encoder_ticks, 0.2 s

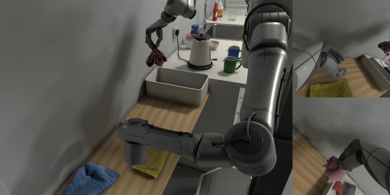R joints 107 49 -110 134 48 -62 112, 549 -27 404, -1 0 -100, 98 20 -1, 0, tips 18 46 132, 20 60 136, 5 58 134, -12 54 132. L joints -5 65 -12 100 133 -41 -9, 486 364 212, -8 -89 -44, -100 9 0, 27, tips 15 -29 134, 25 -72 135, 6 -72 135, -11 -72 131. Torso joints 926. Camera 139 1014 818, 35 -77 -54, -92 -38 -6
3270,2607,799,3575,2592,1338,3317,0,18,46,132,20,60,136,5,58,134,-12,54,132,1996,2788,1911,3189,3559,1578,1945,27,15,-29,134,25,-72,135,6,-72,135,-11,-72,131,926

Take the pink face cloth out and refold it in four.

3280,2559,809,3552,2606,1330,3341,0,21,73,118,21,39,127,6,50,130,-12,54,132,1996,2788,1911,3189,3560,1577,1945,27,15,-29,134,24,-71,135,6,-72,135,-11,-73,131,926
